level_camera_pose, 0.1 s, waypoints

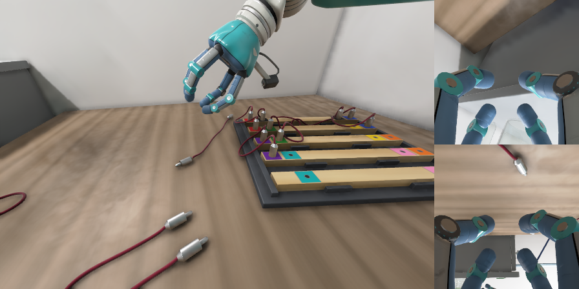R -33 75 278, -64 75 -15, -37 -48 -80, 34, tips 0 -24 123, 24 0 123, 0 24 123, -24 0 123. L -479 -13 272, -26 82 51, 21 56 -80, 34, tips 0 24 123, 24 0 123, 0 -24 123, -24 0 123. Base. Head -3 32. Camera 199, 0 52 85, 100 0 0
R492519319436575485463452420034t500500500i500500500m500500500r500500500 L380497318474582551521556420034t500500500i500500500m500500500r500500500 B500500500 E500500

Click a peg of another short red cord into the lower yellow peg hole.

R492520319438574474478452415035t500499501 L380497318474582550519555419035r499500501 B500500501 E498501
